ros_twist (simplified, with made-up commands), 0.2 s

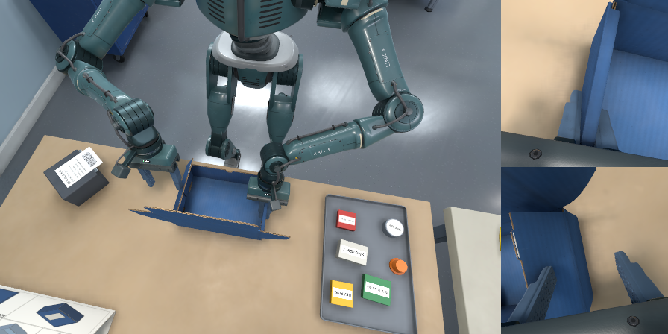R 497 -142 136, 31 11 -94, 3 -99 -11, 68. L 500 130 21, 44 1 -90, 1 -100 0, 9. Base. Camera 688 119 757, -41 -7 -91, -18 98 1

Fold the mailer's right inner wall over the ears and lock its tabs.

right_twist: {linear: {x: -0.007, y: 0.091, z: -0.054}, angular: {x: -0.32, y: -0.27, z: -0.11}}
right_gripper: {position: 0.072}
left_twist: {linear: {x: 0.000, y: 0.000, z: 0.000}, angular: {x: 0.00, y: 0.00, z: 0.00}}
left_gripper: {position: 0.000}
cmd_vel: {linear: {x: 0.000, y: 0.000}, angular: {z: 0.00}}
